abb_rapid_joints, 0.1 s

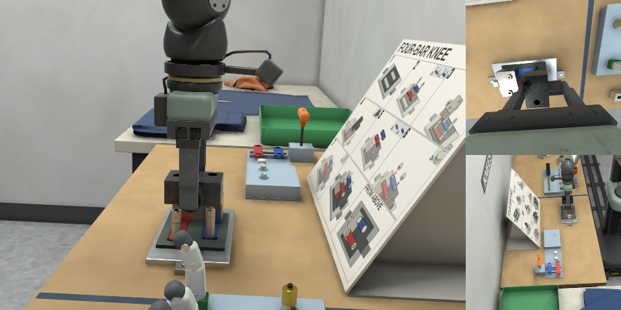R joints 132 33 71 119 -38 55 -130, 146 -407 84, 0 0 -100, -100 0 0, 72. Torso joints 405. Camera -444 -470 282, 97 3 -25, 4 -100 4
MoveAbsJ [131.7,32.9,70.5,119.1,-38.5,55.5,-130.1], vmax, fine, tool0;
g_MoveTo 71.7;
Set_torso [404.6];

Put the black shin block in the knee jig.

MoveAbsJ [131.7,33.1,70.4,119.3,-38.7,55.2,-130.1], vmax, fine, tool0;
g_MoveTo 61.7;
